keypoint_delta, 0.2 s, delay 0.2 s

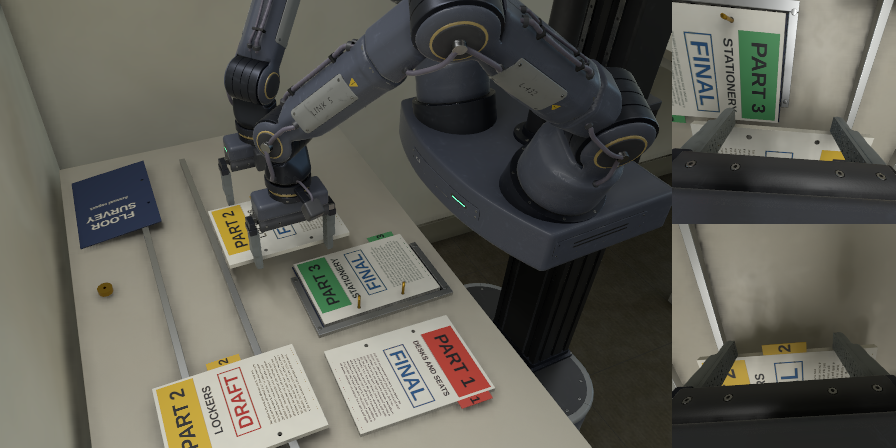R -135 679 892, -1 100 2, 92 0 38, 110. L -70 682 737, 2 100 -1, -92 1 -38, 110. Base. Camera 1510, 0 65 76, 100 0 0

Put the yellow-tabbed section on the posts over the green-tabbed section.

R505498495500499498500500498 L503497502495499504496501503 B438566499
